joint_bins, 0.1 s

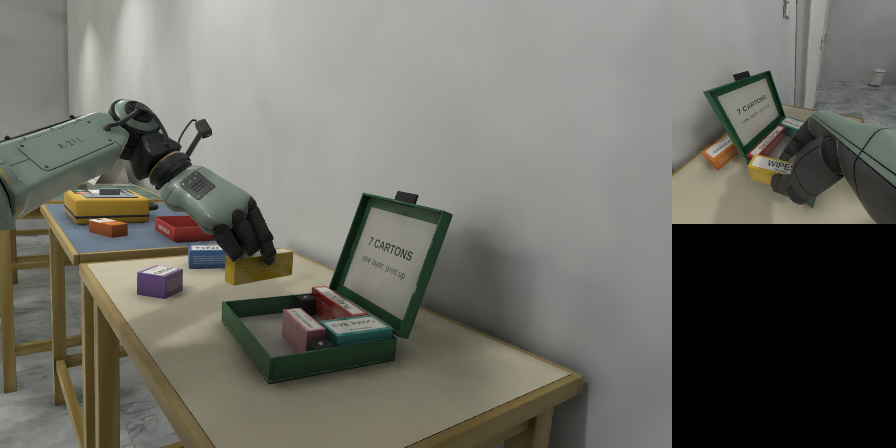R joints 4 10 99 -49 -96 121, 576 -220 102, 49 -33 -81, -56 -83 0, 9, tips 20 37 148, 21 77 150, 8 54 75, -13 51 67. Torso joints 631. Base. Camera -100 -488 274, 96 21 -16, 23 -97 7

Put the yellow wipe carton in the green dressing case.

129 131 123 125 121 137 0 128 128 128 128 128 128 128 128 128 128 128 128 128 128 128 128
